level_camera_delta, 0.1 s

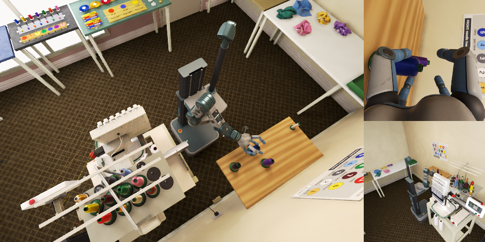R 552 1219 292, 88 24 -41, -14 -69 -71, 87, tips 0 -53 157, 53 0 157, 0 53 158, -53 0 158. Base. Camera 1338, 1 93 38, 100 -1 0

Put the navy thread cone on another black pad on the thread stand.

R499504500500500500501t500500500i500500500m500500500r500500500
